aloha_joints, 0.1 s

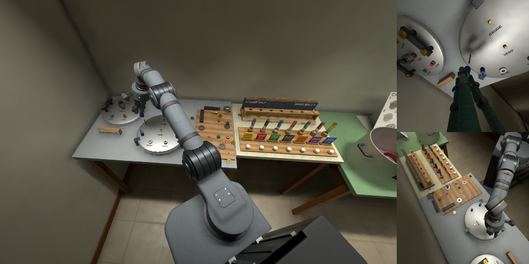R joints -3 0 68 33 -6 80 8, 786 125 169, 19 28 -94, -50 -79 -34, 22. Torso joints 824. Base. Head -28 51. Camera 7 133 832, 55 -30 -78, -47 -88 0
[-0.060, -0.001, 1.184, 0.580, -0.099, 1.396, 0.142, 0.17, 0.824, 0.000, 0.000, 0.000, -0.490, 0.893]

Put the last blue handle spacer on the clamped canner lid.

[-0.056, 0.009, 1.149, 0.724, -0.006, 1.259, 0.127, 0.11, 0.824, 0.000, 0.000, 0.000, -0.489, 0.892]
